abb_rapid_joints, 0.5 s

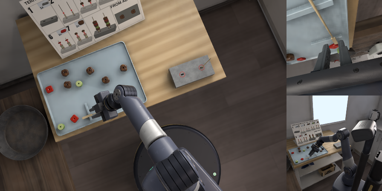R joints 7 29 90 51 62 77, 540 97 864, 24 67 -71, -94 33 0, 20. Torso joints 320. Base. Camera 360 -41 1869, 10 -7 -99, -66 -75 -1
MoveAbsJ [7.0,28.7,89.7,51.4,61.8,76.7], vmax, fine, tool0;
g_MoveTo 20.1;
Set_torso [320.5];
Set_base [0.0,0.0,0.0];

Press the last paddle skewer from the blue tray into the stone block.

MoveAbsJ [6.8,30.8,91.1,52.9,59.6,73.8], vmax, fine, tool0;
g_MoveTo 17.0;
Set_base [0.0,0.1,0.0];
